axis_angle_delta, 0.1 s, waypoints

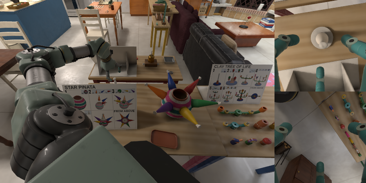R 592 -204 464, -1 0 -100, 91 -41 -1, 110, tips 0 -63 147, 55 31 147, -54 31 147. L 440 625 209, 25 17 -95, 88 -46 15, 84, tips 0 50 147, 43 -25 146, -43 -25 147. Base. Head 43 47. Camera 84 57 720, 50 46 -73, 68 -73 0

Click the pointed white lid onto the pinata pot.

right position: 0.0 0.0 0.0; rotation: -0.06 -0.31 -0.95 0.5; gripper: 11.0; thumb: 0.0 -0.1 0.0; index: 0.0 0.0 0.0; middle: 0.0 0.0 0.0
left position: 0.0 0.0 -3.0; gripper: 7.5; thumb: 0.0 -0.4 0.0; index: -0.4 0.2 0.0; middle: 0.3 0.2 0.0
base: 0.0 0.0 0.0
